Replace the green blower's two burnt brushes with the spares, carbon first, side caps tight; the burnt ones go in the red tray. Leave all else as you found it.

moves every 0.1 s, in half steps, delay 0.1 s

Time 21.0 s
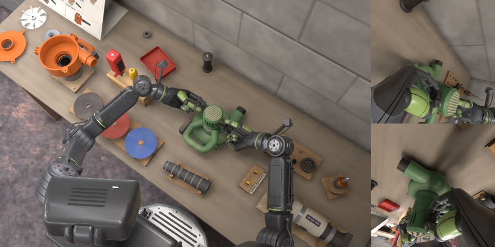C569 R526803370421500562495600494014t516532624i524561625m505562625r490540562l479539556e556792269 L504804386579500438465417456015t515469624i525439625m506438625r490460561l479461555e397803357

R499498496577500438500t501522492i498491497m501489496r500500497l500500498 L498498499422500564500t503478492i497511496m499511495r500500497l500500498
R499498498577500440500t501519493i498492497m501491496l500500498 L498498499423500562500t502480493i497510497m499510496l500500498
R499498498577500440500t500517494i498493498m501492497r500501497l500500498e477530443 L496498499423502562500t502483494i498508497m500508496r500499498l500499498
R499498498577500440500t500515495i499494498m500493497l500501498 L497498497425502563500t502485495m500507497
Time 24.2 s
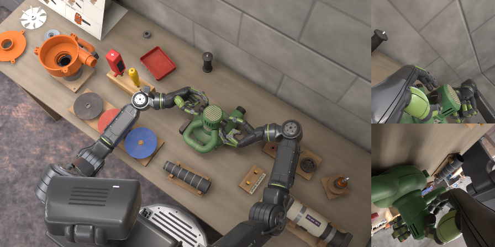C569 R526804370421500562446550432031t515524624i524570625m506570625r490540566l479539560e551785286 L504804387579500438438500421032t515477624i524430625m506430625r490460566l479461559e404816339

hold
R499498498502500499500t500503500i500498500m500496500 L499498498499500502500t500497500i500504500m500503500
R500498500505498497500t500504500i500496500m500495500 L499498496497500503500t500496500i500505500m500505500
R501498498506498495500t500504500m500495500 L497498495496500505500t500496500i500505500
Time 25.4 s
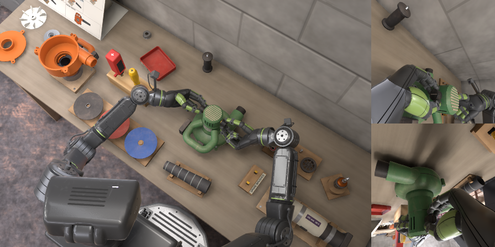C569 R526804370421500561474590466015t517532624i523561625m506563625r490540564l479539558e556788276 L504804386579500438449444435015t514469623i524438625m506439624r490460564l479460558e397810349

R501498496577500438500t501529488i498487496m500483493r500500497l501500497 L499498502422500564500t504476491i498514495r500500497l501500498
R501498496577500438500t500526489i498488496m500484493 L498498501420500564500t504476491m500510496r500500497l501499498
R499500496577500438500t499525490i499489496m500486494r500500497l500500498 L498498499420500564500t504478492i497511496m500508496r500500497l500499498
R499498498579500438500t499521492i499492497m499488495l500500498 L498498499420500566500t504482494i498509497m500506497l500500498
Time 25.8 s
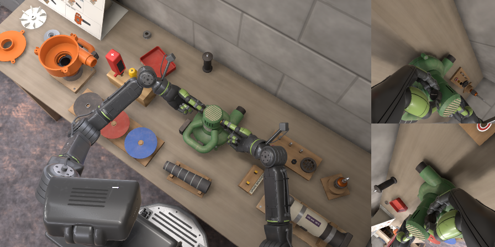C569 R526803370421500561518596523014t517532624i523561625m506562625r491540561l480539555e557794261 L504804386579500439486403482015t514469624i524439625m506439624r490460561l479460555e403799362

R499500498577500438500t498518494i499494498m500490496r500500497l500500498 L498498499422502564500t504484495i498508498m500505498r500499497l500500498
R499500498572500442500t498515495i499496499m500491497l500501498 L498498499428502558500t504486496i499507498m500504498l500499498
R499500498563500450500t497513496m500492497r499501498e481518465 L498498499434502551500l500499498
R499500498558500455500t497511496i499497499m500493497l500501499e499502477 L499498498442500547500t504488497i498507498m500504498r499499498e566444518
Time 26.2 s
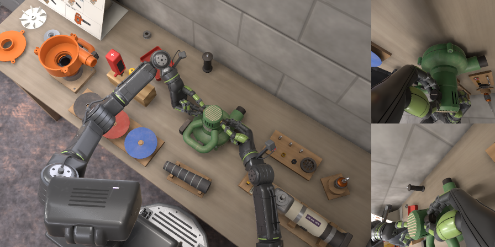C569 R526803370421500561551554567015t517532624i524561625m506563626r491540558l479540552e552801249 L504804386579501439529411536016t514470624i524438625m506439625r491459558l479459552e418788371

R498502499538500472500t497510497l500501499 L499498498462500530500l500499499
R498502499514502488500m500492497r500501499 L498498499t504486496m500505498r499499499
Rt498514496i500496499m500491497l500501499 Li499508497r500498499
Rt498517494i500495498r500502499 Lt503485496
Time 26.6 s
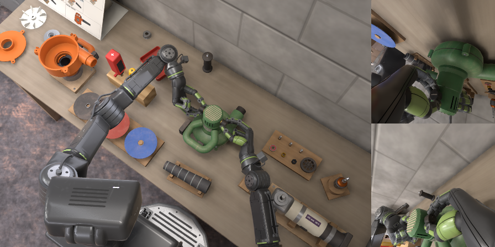C569 R526803370421500562559527576016t516531624i523561625m506563625r490541557l478541551e552801245 L504804386579500438543428555017t514470624i524438626m506438625r490458556l478458551e427781373

Rt498515496m500492497 Lt503487496i499507497
R498500499497500503500t499506499i499498500m500496499r499500500 Lt501495499i499503500m500502500r500501500
Rt500499500i499501500m500501500r500499500 L498498499503500497500t500501500i499499500m500499500
R498500499492498506500t500497500i499503500m500503500 L498498499506500493500t500503500i499497500m500497500
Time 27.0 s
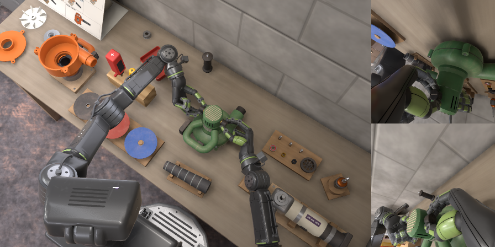C569 R526803370421500562559529575017t516530624i524561625m507563626r490542556l478542551e552801245 L504804386579500438543428554017t514470624i524437626m507438625r490458556l478458551e427781373

R498500499486498511500t500495500i500505500m500505500 L499498498511500491500t500505500i500495500m500495500
R498498499467500528500t499494500i500507501m499507500r500499502l500499501 L498498499533500472500t501506500i500493500m500493500r500501502l501502502
R498498499442502545500t499495500i500506501m500505500r500499506l501498505 L498498499558500453500t501504500r500501506l500501503
R501496498426502557500t499498500l500499504 L497498497572500440500i500497500m500497500l501502506
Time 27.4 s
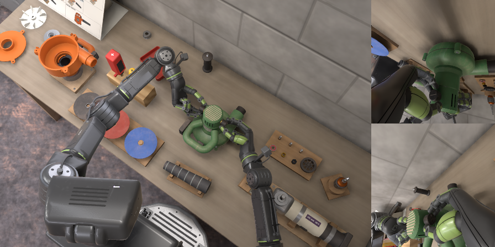C569 R526804370421499561552551568029t516525624i523567625m506569626r490541557l478541551e553801246 L504804387579500438531413539029t515476624i524431626m507432625r490459557l479459552e422784373

R501496498423500560500l500499503e528464552 L497498497577500438500l500500504
R500496500423500562500m500499500r500500502l501498503 L498498499578500436500r500500502l500501502
R498498499420500564500r500500502 L500498500578500436500i500501500r500500502l500500502
R499500498421500562500r500500502l501499503 L501498498577498438500r500500502
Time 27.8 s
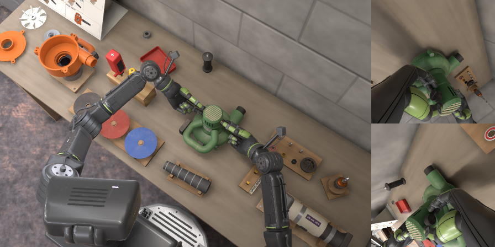C569 R526803370421499562518595524031t515524624i523570626m507570626r490540562l479539556e557794256 L504804386578500438487402483032t515477624i524430626m507430625r490459562l478460556e405794367

R499498498423500562500r500500502 L499496498577498438500r500500502
R499498498423500560500r500500502 L499498498577500438500r500500502l500500501
R498498499428498558500r500500502l500501501 L499498498573500438500r500500502
R500500500431498556500 L499498498570500442500
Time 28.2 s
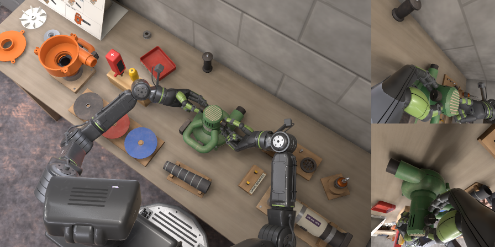C569 R526804370421500562474591467031t515524624i523570626m507570626r490540565l479538559e558789271 L504804386578500438450442436031t515477624i524431626m507430625r490459565l478460558e395805355

R499500498434500553500l500501501 L501498498566498447500l501501501
R499500498440500547500 L501498498561498451500e555542435
R499500498464500529500 L501500496538500470500
L499500496
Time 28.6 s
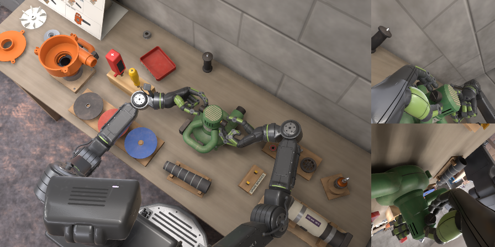C569 R526804370421500561448552432031t515524624i523570626m507570626r490540566l479539560e553784285 L504804387579500439439497421031t515477624i524431626m507430625r490459566l479461559e401814341

R499498496 L499496498503500497500
hold
L499498498500500500500
Rt500505500i501494500m500494500 Lt500496500i500506500m500504500
R501498498501500498500 L501498498498500501500
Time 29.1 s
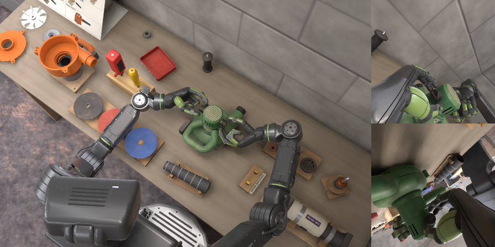C569 R526804370421500561447550432031t515524624i523570626m507570626r490540566l479539560e552784286 L504804386579500439439500421031t515477624i524431626m507430625r490459566l479461559e403816339

R499498498503500497500t500505500i500494500m500494500 L501496498497500503500i500506499m500504500
R499498498504500495500t500505500i500496500m500496500 L501496498496500505500t500497500i500504499m500505500
R499498498506500495500t500503499i499498499m500497498 L499496498496500505500t500497500i500502500
R499496498508500494500t501511497i499495498m499494497r500500498l500500498 L499496498492500506500t500497500m500504500
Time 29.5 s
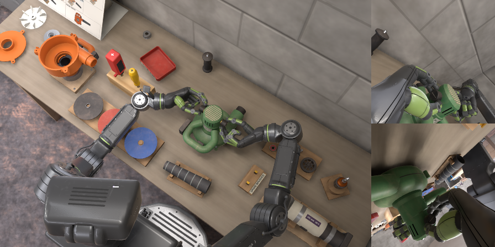C569 R526804370421500561448552433020t515529625i524563626m507564626r490540566l479539560e552784286 L504804386579500439439497421022t515473624i524437625m507435625r490459566l479461559e403815339

R499498498514500489500t501518494i499492497m499491496r500500497 L498498499486500511500t501494499i500502500m500502499
R501498498533500472500t501516495l501500497 L498498499467500528500t502479493i498510496m499510495r500500498l500500498
R501498498555500456500t501516495r500500497 L499498498447500543500t504466485i497516493m499515492r500500497e475470549
R501496498568500447500r500500497l501501497e525514437 L499498498434500553500t504469487i498514494m499513494l501500497
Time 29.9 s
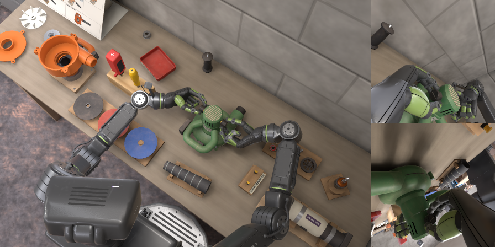C569 R526804370421500561454566441016t516531624i524561625m506563625r490540564l479539558e554785282 L504804386579500438440480423017t515470624i524439625m506438624r490459566l479461559e399813343

R502496499574500441500t501518494i498492498m500491496 L498498499426500559500t504472489i498515495m499514495r500500497
R501496498577500438500t501519493i498491497m500490496r500500497l500500498 L498498499423500562500t504473490i498514495m499513495r500500497l501499497
R501496498577500438500t501521492i498491497m500489495l500500498 L500500500422500564500t503475491m500512495
R501496498579498438500t500520493r500501497l500500498 L498500499422500564500t502479492i498511496m500510496r500500497l500500498
